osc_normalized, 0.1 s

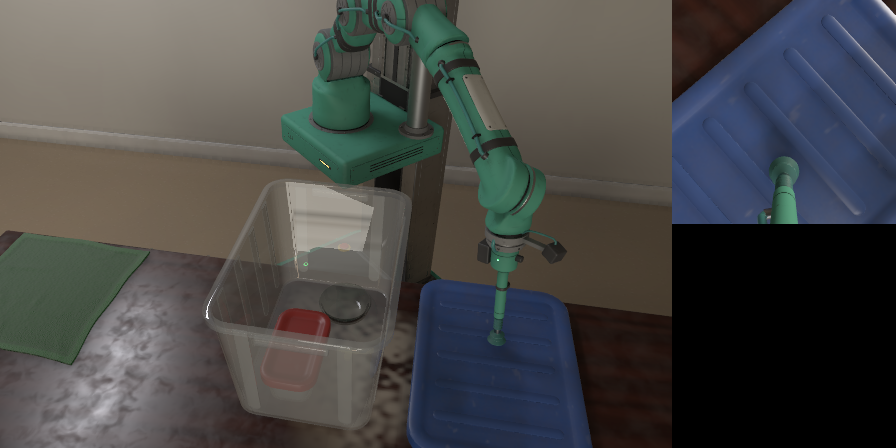R 206 715 42, 3 16 -99, 97 21 7, 40. Camera 836 1122 844, -44 -65 -61, -83 56 0

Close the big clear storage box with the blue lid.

[0.001, 0.005, -0.033, -0.074, 0.015, 0.001, 1.00]
